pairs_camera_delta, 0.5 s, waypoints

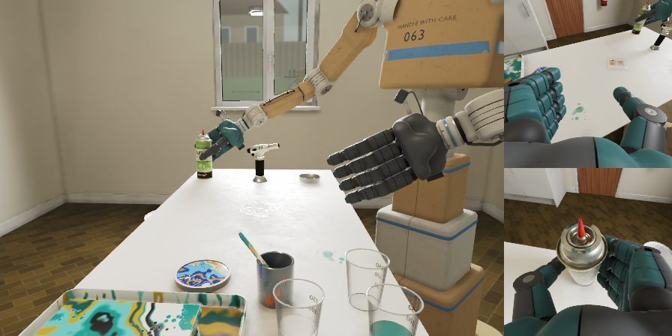R -197 -64 1464, -81 59 6, -9 -22 97, 58, tips 0 -52 180, 43 32 184, 14 32 184, -14 32 184, -43 32 184. L 224 5 748, -77 37 51, 48 -19 86, 100, tips 0 65 180, 43 -61 184, 14 -61 184, -14 -61 184, -43 -61 184. Camera 365, -1 -98 -22

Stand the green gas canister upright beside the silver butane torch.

R: position x=+0 y=+4 z=+1 rotation rx=-0.2 ry=+0.1 rz=-0.1 grip=-15 thumb thumb_x=+0 thumb_y=+22 thumb_z=-3 index index_x=+0 index_y=-9 index_z=-3 middle middle_x=+0 middle_y=-10 middle_z=-3 ring ring_x=+0 ring_y=-9 ring_z=-3 little little_x=+0 little_y=-9 little_z=-3 | L: position x=+0 y=+0 z=+0 grip=-1 thumb thumb_x=+0 thumb_y=-1 thumb_z=+0 index index_x=+0 index_y=+0 index_z=+0 middle middle_x=+0 middle_y=-1 middle_z=+0 ring ring_x=+0 ring_y=+0 ring_z=+0 little little_x=+0 little_y=+0 little_z=+0
